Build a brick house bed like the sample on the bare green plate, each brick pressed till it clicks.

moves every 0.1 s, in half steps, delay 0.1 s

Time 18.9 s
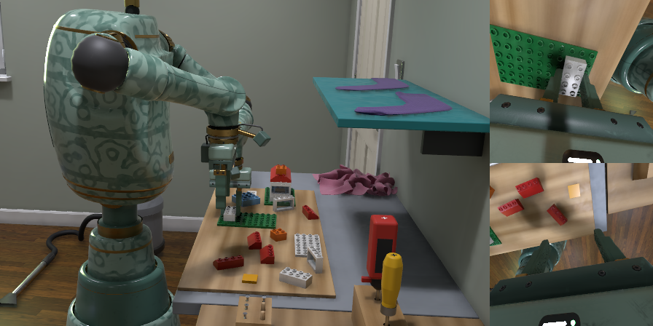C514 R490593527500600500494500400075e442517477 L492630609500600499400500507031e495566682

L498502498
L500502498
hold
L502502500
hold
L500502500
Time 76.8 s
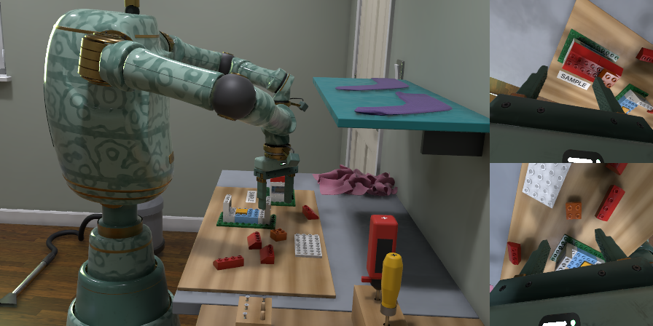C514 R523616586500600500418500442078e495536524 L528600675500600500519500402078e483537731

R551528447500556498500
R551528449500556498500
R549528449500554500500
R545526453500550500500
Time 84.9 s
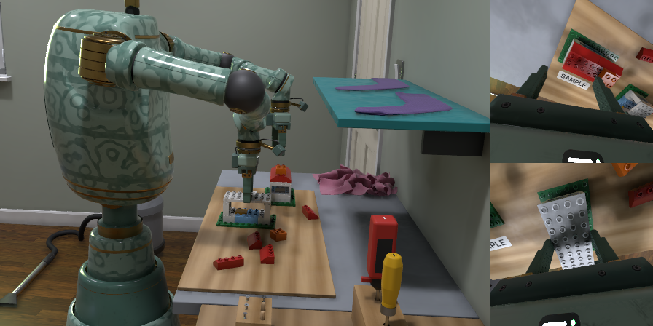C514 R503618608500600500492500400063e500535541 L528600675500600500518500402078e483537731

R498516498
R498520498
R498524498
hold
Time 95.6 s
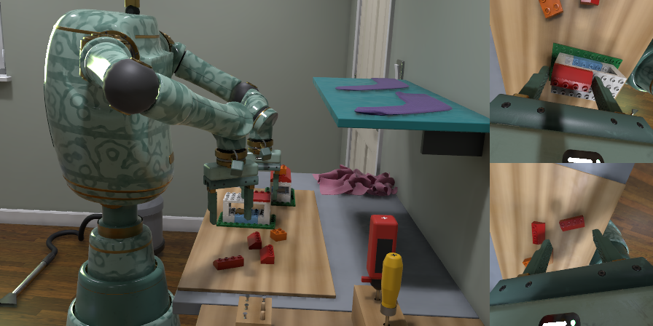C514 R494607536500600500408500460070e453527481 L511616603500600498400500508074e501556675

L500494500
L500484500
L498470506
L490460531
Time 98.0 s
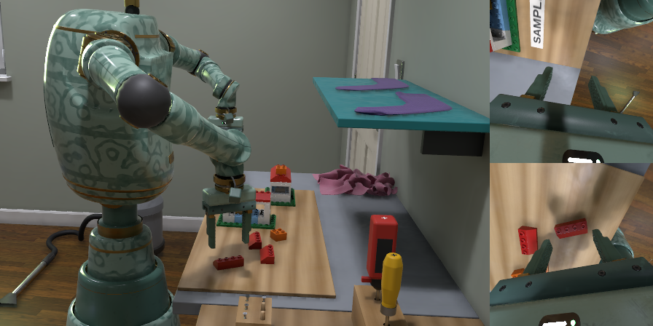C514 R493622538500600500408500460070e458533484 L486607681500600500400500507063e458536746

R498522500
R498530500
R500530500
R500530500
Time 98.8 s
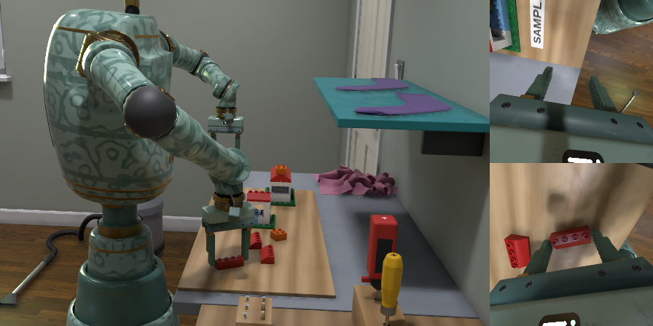C514 R493632538500600500408500460070e460538486 L486607681500600500400500507063e458536746

hold
R498498500500500500460
R498498500500500500460
R500500500500500500460
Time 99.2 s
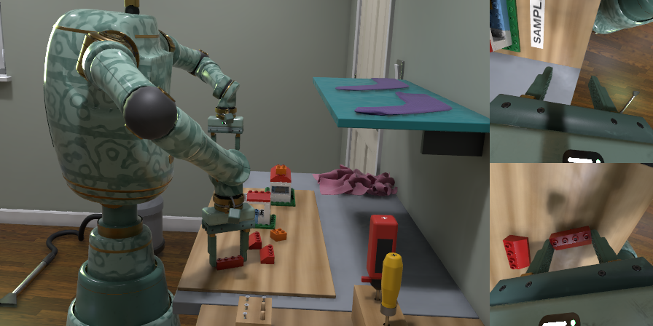C514 R493633538500600500408500460063e460538486 L486607681500600500400500507063e458536746

R500500500500500500490
R500500500500500500490
R500500500500500500490
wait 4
R498486506
R499472516500502500500
R500462540500508500500
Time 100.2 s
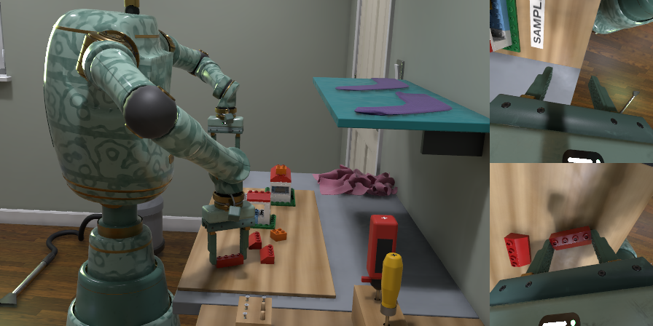C514 R493631539500600500408500461063e460538486 L486607681500600500400500507063e458536746

R502456566500512500500
R503456582500514500500
R503458592500516500500
R502460594500518500500
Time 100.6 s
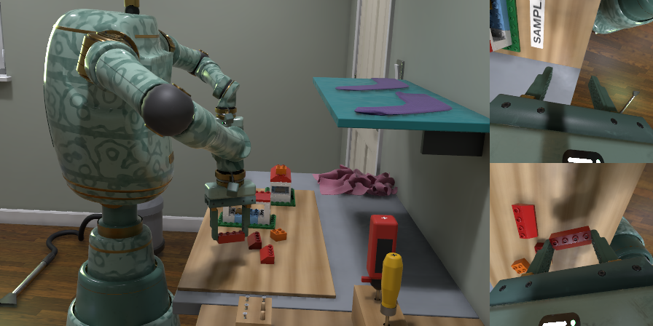C514 R493622554500600500405500470063e467538490 L486607681500600500400500507063e458536746

R502460596500518500500
R502460596502516500500
R502460594502516500500
R502460594500518500500
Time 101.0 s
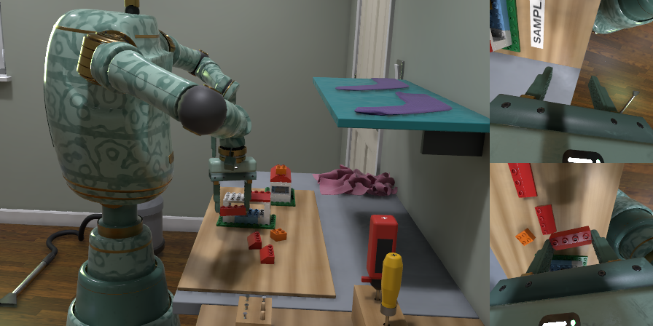C514 R494613575500600500402500482063e481539503 L486607681500600500400500507063e458536746

R502462596500518500500
R502470598502516500500
R504482598502518500500
R504494594502518500500
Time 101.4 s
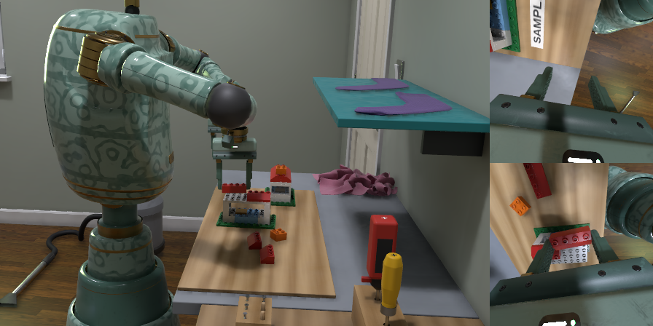C514 R494606596500600500400500496063e493540522 L486607681500600500400500507063e458536746

R501504586502516500500
R502510562500510500500
R500512536500506500500
R499508516
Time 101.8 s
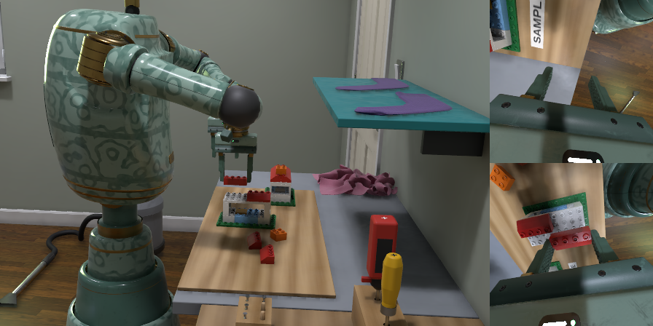C514 R495607611500600499400500506063e498543540 L486607681500600500400500507063e458536746

hold
hold
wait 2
R500500498
hold
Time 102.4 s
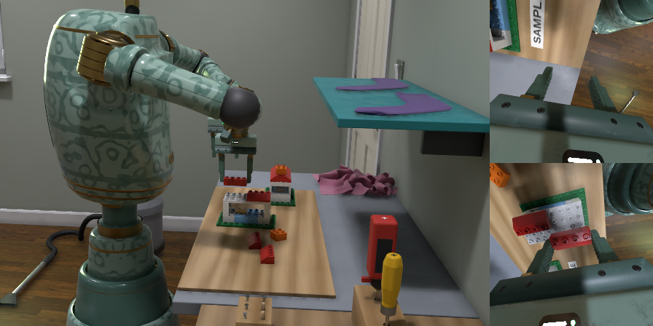C514 R495608614500600500400500507063e498544542 L486607681500600500400500507063e458536746

R500500498
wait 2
R500504500500502500500
R500510502
R500516502
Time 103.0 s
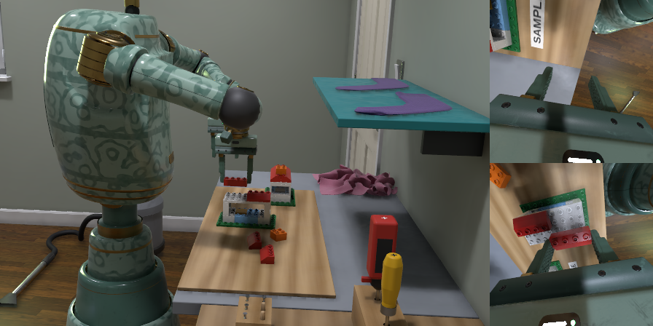C514 R495608613500600500400500508063e498544541 L486607681500600500400500507063e458536746

R500520500
R500522498
R502520496
R502514496
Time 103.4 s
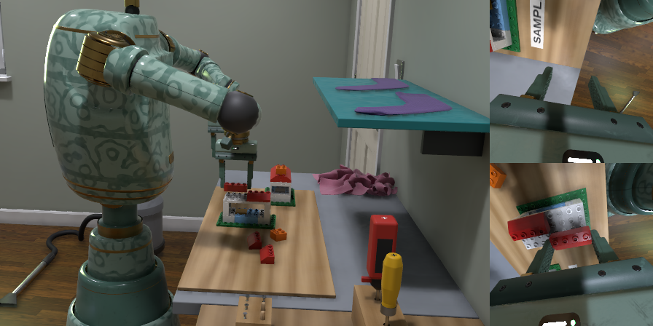C514 R495612613500600500400500508063e497547542 L486607681500600500400500507063e458536746

hold
R500502498
R502502500
R502502502
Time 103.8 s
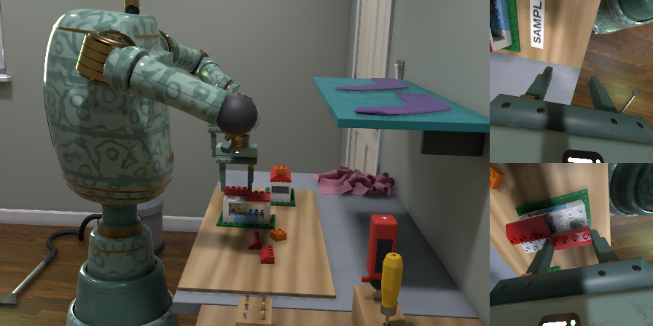C514 R495614613500600500400500508063e497548541 L486607681500600500400500507063e458536746

R498502504
R496502502
R494502500500500500500
hold
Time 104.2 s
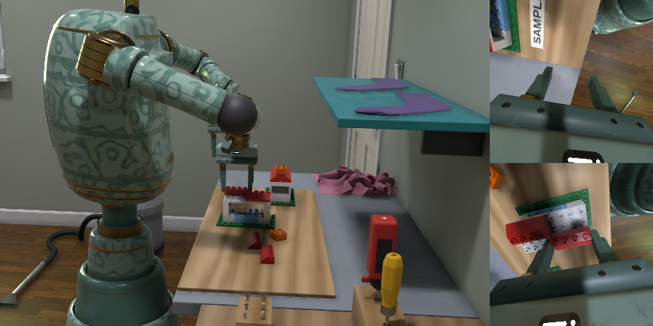C514 R496615613500600499400500508063e497548542 L486607681500600500400500507063e458536746

R496500498
R498500496
R500500496
R502500498
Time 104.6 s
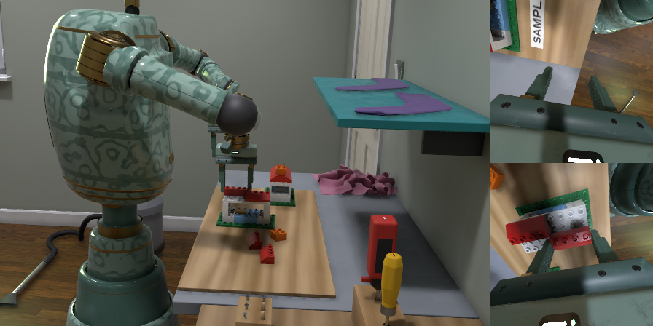C514 R495615613500600500400500508063e497548541 L486607681500600500400500507063e458536746

R504500502
R502500502
R498502500
R496504500
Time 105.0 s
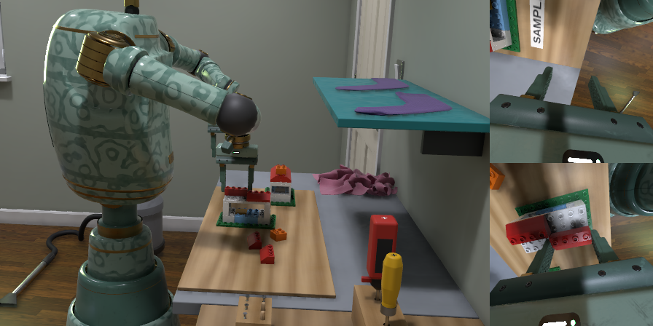C514 R496615613500600499400500508063e497548542 L486607681500600500400500507063e458536746

R496510500
R496514498
R496516498
R496520498
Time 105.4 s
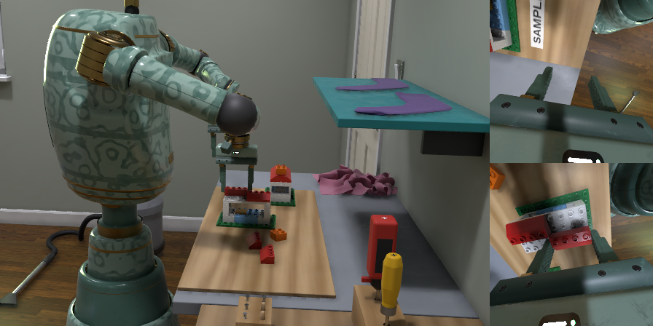C514 R496615613500600499400500508063e497548542 L486607681500600500400500507063e458536746

R496524498
hold
hold
R496510498
R498502498500500502511
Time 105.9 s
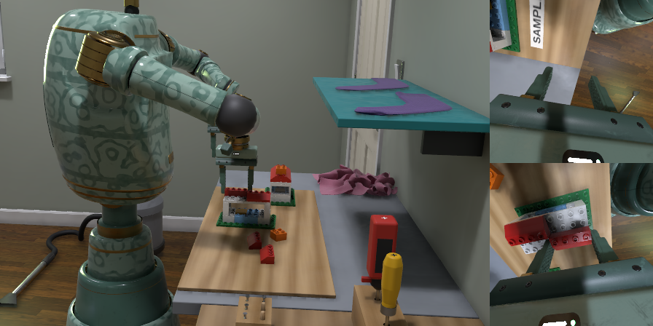C514 R496616613500600500400500508063e496548542 L486607681500600500400500507063e458536746

hold
hold
hold
R500496502
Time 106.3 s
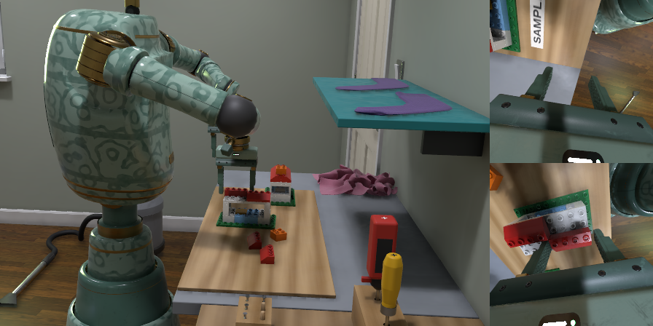C514 R495616613500600500400500508074e496548541 L486607681500600500400500507063e458536746

R500486500
R500474496
R505460480500498500500
R513456457500496500460
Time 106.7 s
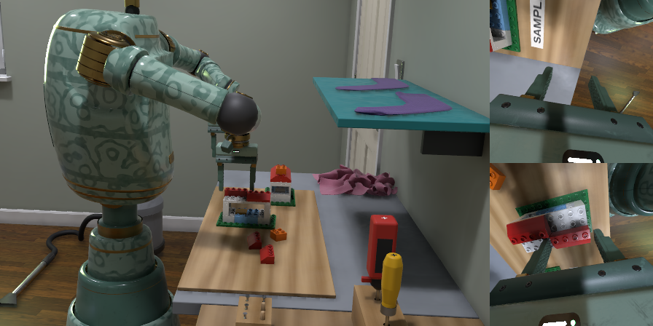C514 R495613613500600500400500508074e497547541 L486607681500600500400500507063e458536746

R522472431500494500460
R527494414500492500460
R529518412500490500481
R527534414500490500500
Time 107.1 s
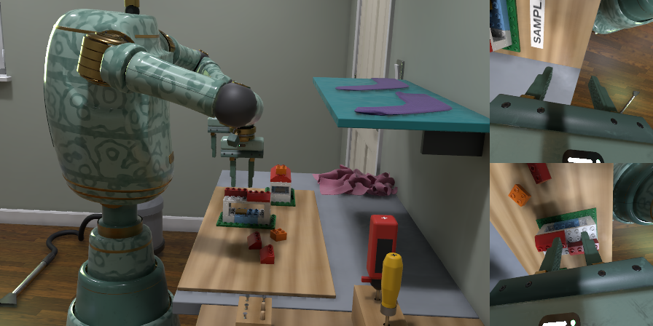C514 R500607599500600500400500504032e495540527 L486607681500600500400500507063e458536746

R525544416498492500500
R525548420500492500500
R526546426500492498500
R522542435500494498500
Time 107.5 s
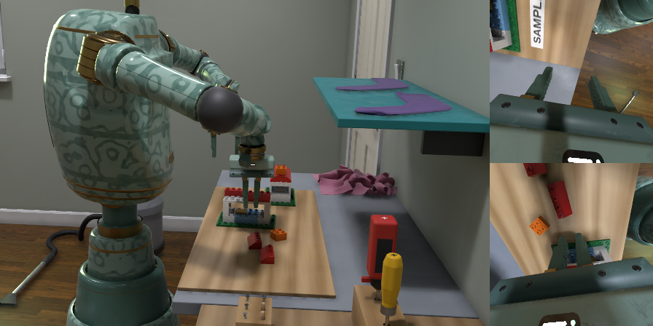C514 R505615583500600500400500497015e488541513 L486607681500600500400500507063e458536746

R515530451500496500500
R508518469
R503508488
hold
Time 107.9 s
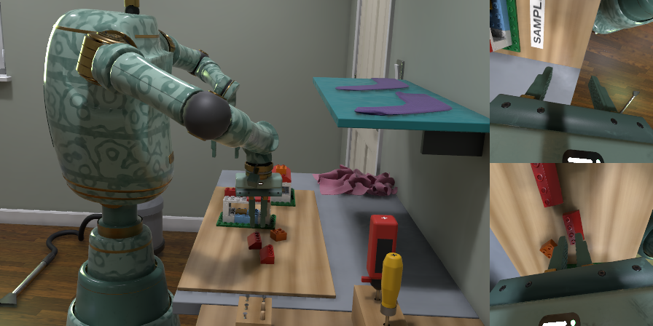C514 R510623570500600501400500493015e483543507 L486607681500600500400500507063e458536746

hold
hold
R500500500500498500500
R500506500
R498516498
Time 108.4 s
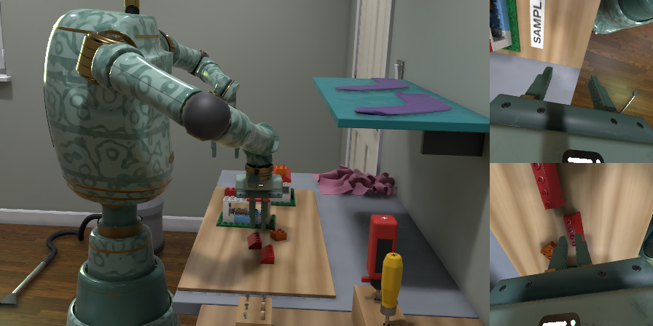C514 R510624569500600500400500493015e483543507 L486607681500600500400500507063e458536746

R498522498500502500500
R500524500
R500520500
R498514500
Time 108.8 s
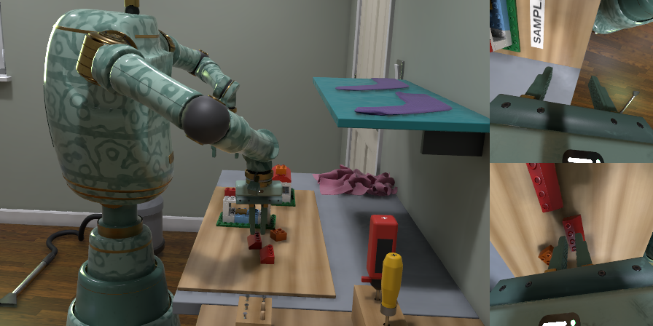C514 R510628569500600500400500493015e483545507 L486607681500600500400500507063e458536746

R500510500
R500504500
hold
hold
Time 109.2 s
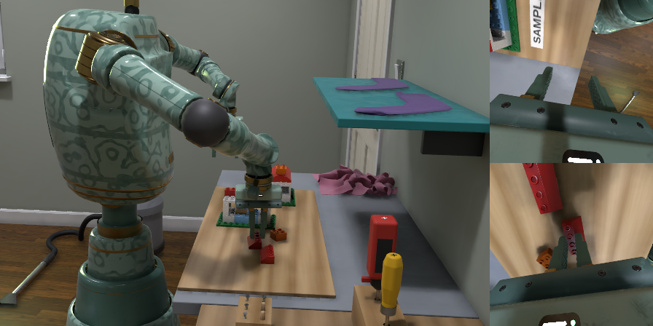C514 R510630569500600500400500493015e483546508 L486607681500600500400500507063e458536746

R500498500
R500496500
hold
hold
R498498500500500500485
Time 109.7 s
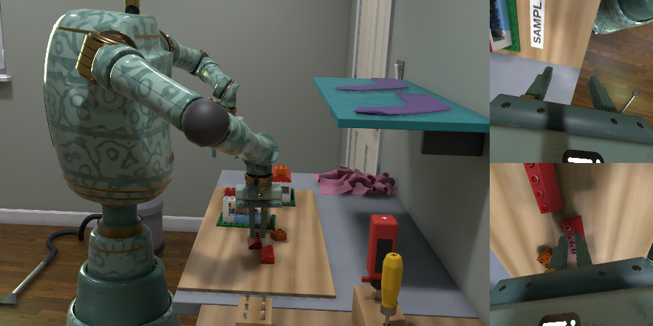C514 R510630569500600500400500493015e483546508 L486607681500600500400500507063e458536746

hold
hold
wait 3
R498486502500496500500
R496470508500492498500
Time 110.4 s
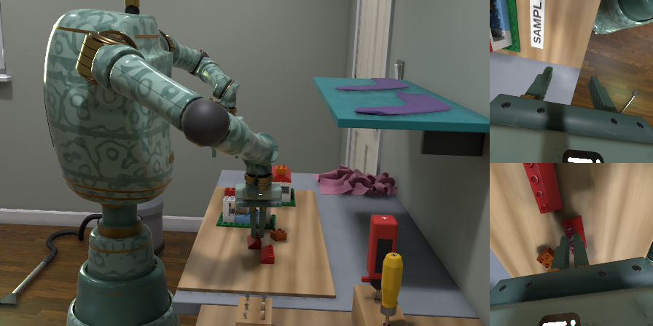C514 R509630569500600500400500493009e483546508 L486607681500600500400500507063e458536746

R491458523500476498500
R484452539498460500500e521476517
R479450549498448502500
R479450553500442500500
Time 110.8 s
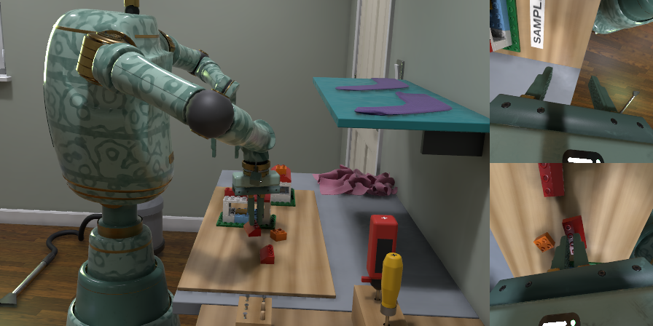C514 R508621574501600500403501476009e485542509 L486607681500600500400500507063e458536746

R477452553500442500500
R477452553500442500500
R477454553498442502500
R477454555498442502500
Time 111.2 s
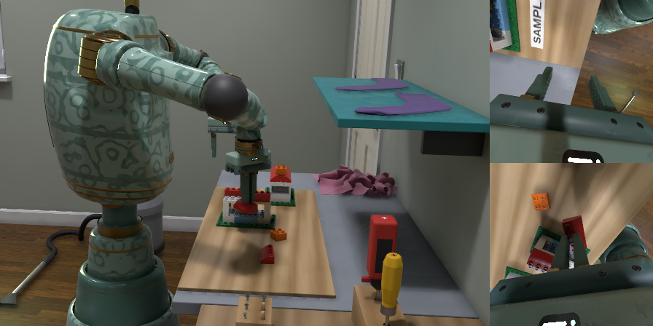C514 R503611586501600500423501436009e492534517 L486607681500600500400500507063e458536746

R477460555500440500500
R475470556500438500500
R477488555500440500500
R479502551500444500500
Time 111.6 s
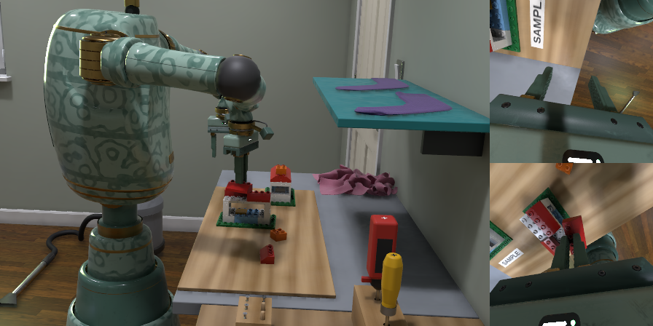C514 R498602598500600500460500408009e498526528 L486607681500600500400500507063e458536746

R484510539500460500500
R491512523500476500500
R495508510
R498502502502498500500
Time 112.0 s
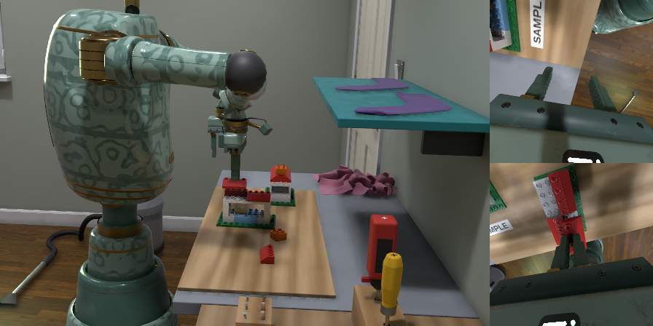C514 R495604606500600499491499400009e501525538 L486607681500600500400500507063e458536746

hold
hold
R500504498500500502500
R502510498498500502500
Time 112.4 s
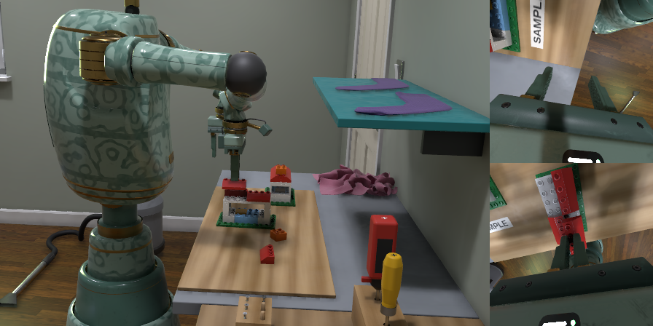C514 R495604607500600500492500400009e501526538 L486607681500600500400500507063e458536746

R502518498
R500522500
R500524500
R500522500
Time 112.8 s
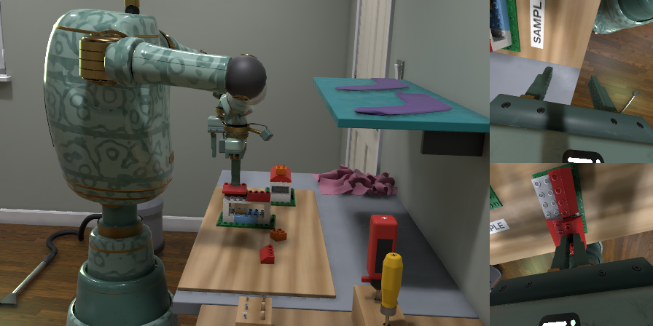C514 R495607606499600499492499400009e500528539 L486607681500600500400500507063e458536746

R502516502
R502508502
R502504502
R504504502
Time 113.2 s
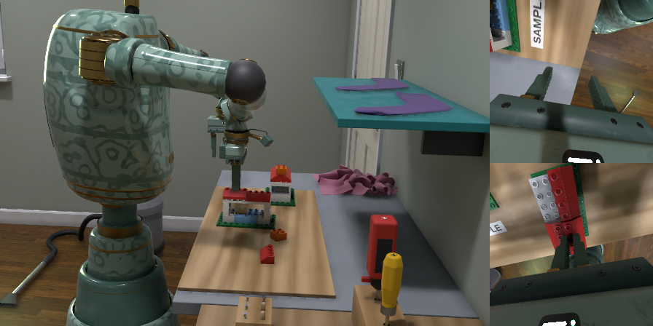C514 R495611607499600499492499400009e500530539 L486607681500600500400500507063e458536746

hold
hold
R500502500
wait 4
R500500500
hold
hold
hold
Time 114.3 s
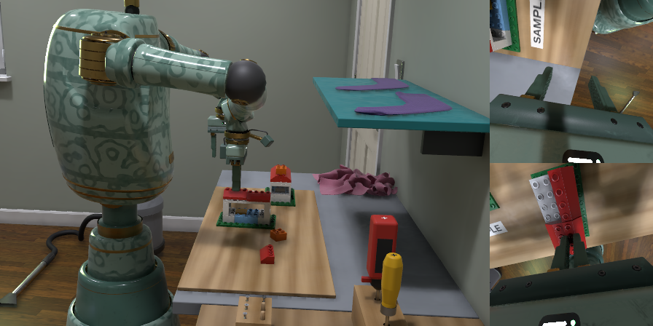C514 R495611607499600499492499400009e500530540 L486607681500600500400500507063e458536746

R500500500500500500510
R500500500500500500506
hold
hold
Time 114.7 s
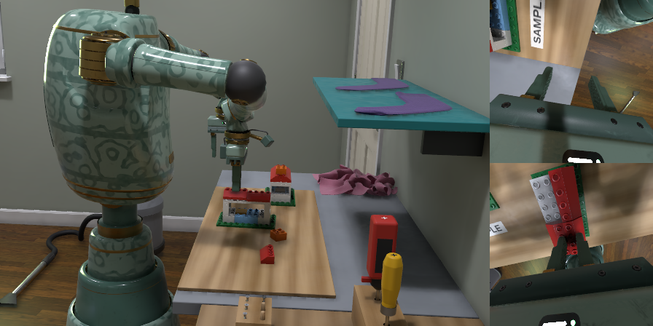C514 R495611607499600499492499400015e500530540 L486607681500600500400500507063e458536746

R500496498
R498488498
R498486494500500500485
R497492478
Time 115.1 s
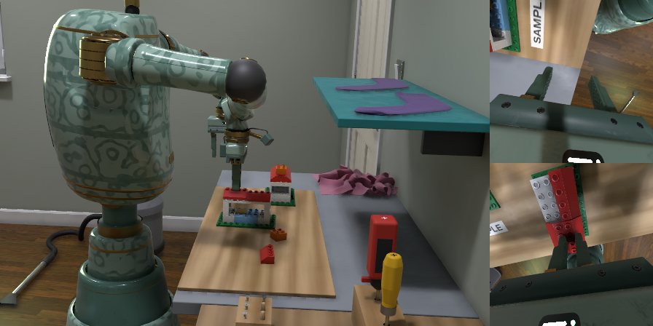C514 R495610607499600499492499400015e500529539 L486607681500600500400500507063e458536746

R496502472
R497512482
R498516494
R500516500
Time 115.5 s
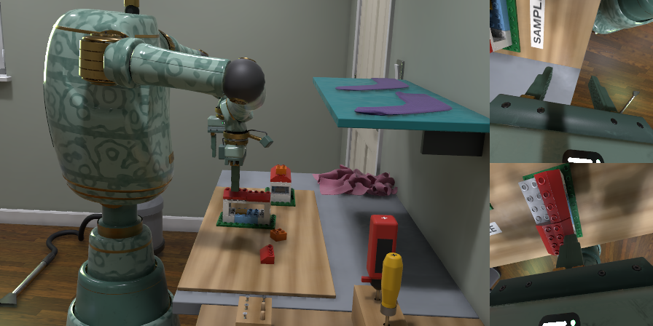C514 R495611602499600499492499400000e500529535 L486607681500600500400500507063e458536746

R500514500
R500516500
R498520498
R498522498
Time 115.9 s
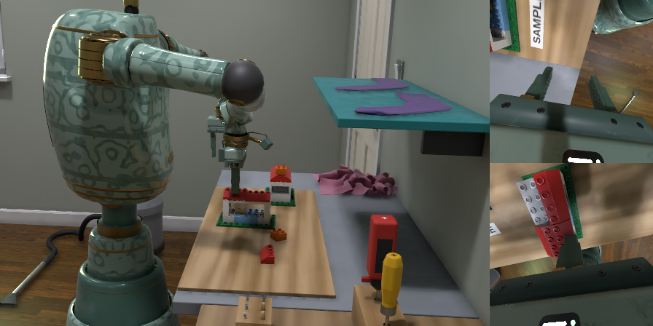C514 R495612602499600500492500400000e500530535 L486607681500600500400500507063e458536746

R498520498
hold
hold
R498512500
R498500498
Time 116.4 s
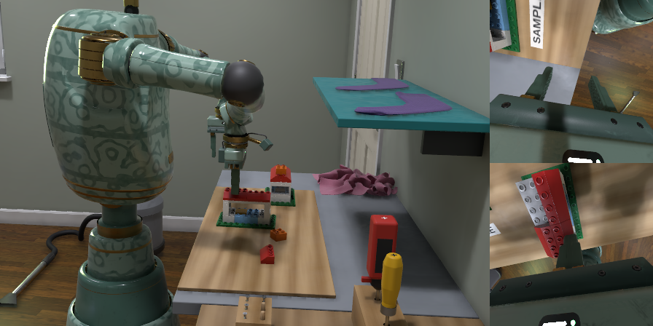C514 R495613602500600500492500400000e499530535 L486607681500600500400500507063e458536746

R500488498500502500500
R502476492500506500515
R510472471500522500500
R519476453500538500500
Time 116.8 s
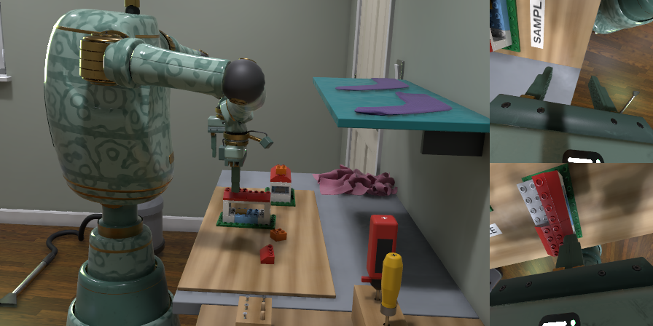C514 R495611602499600500491500400000e499529534 L486607681500600500400500507063e458536746

R524494438500548500500
R528510432500552500500
R526518430500554500500
R526522430500554500500
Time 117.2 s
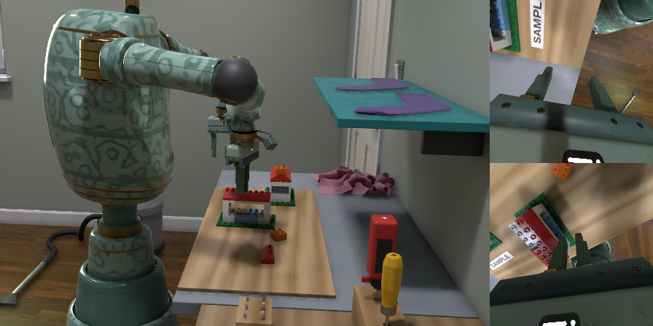C514 R499608591499600500462500408015e495528521 L486607681500600500400500507063e458536746

R528524432500554500500
R528526432498554498500
R528526432498554498500
R528526432500554500500
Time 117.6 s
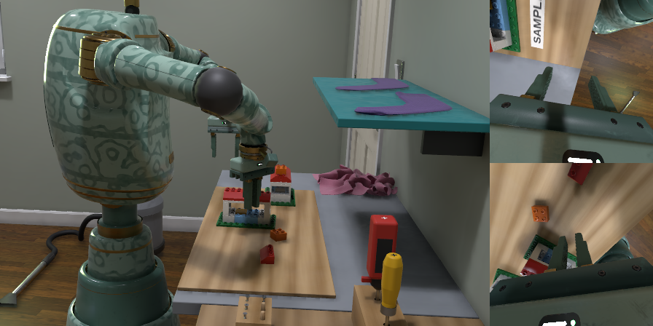C514 R506614574499600500424500435015e488532509 L486607681500600500400500507063e458536746

R526524430500552500500
R528524432500552498500
R526524436500550498500
R523520441500546498500
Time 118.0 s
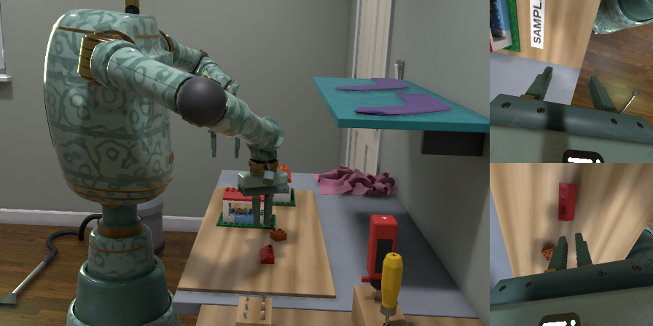C514 R512619561499600500406499466015e480536501 L486607681500600500400500507063e458536746

R517514457500534498500
R510510473500520500500
R505504488500510500500
hold
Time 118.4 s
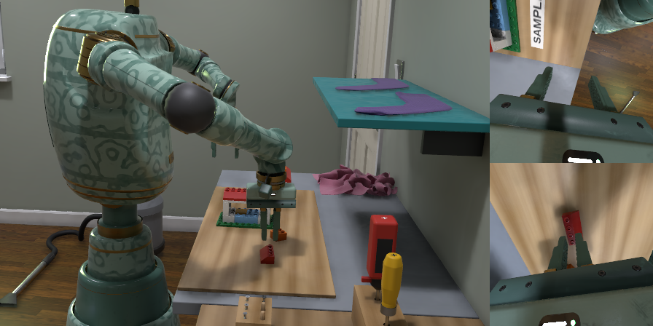C514 R516623549500600500400500497015e476538497 L486607681500600500400500507063e458536746

hold
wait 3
R500500502
hold
hold
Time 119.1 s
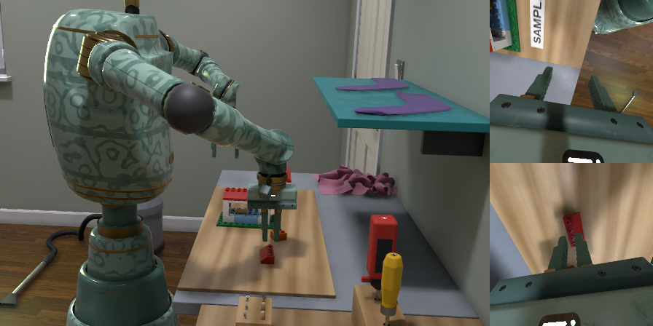C514 R517624549500600500400500499015e476538497 L486607681500600500400500507063e458536746

R498498500
hold
R500500500
R500512500
R500522500
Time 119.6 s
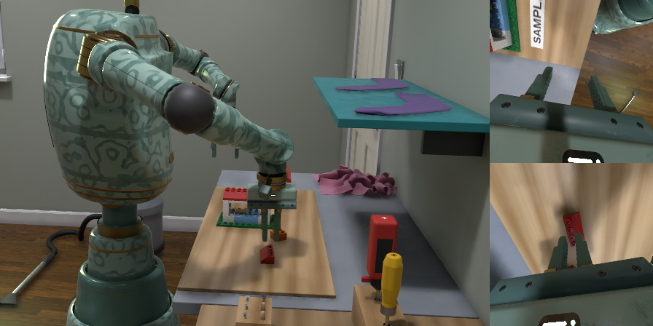C514 R517623549500600500400500499015e476538497 L486607681500600500400500507063e458536746

R500524500
R500522500
R498518500
R498514500
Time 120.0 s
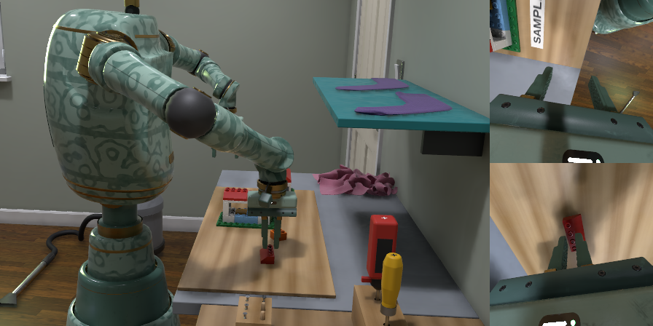C514 R517629549500600500400500499015e476541499 L486607681500600500400500507063e458536746

hold
hold
R500498500
R500494500
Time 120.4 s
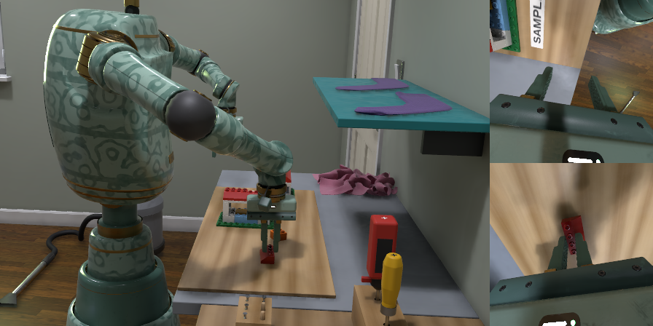C514 R517630549500600500400500499015e476541499 L486607681500600500400500507063e458536746

hold
hold
R500500500500500500485
hold
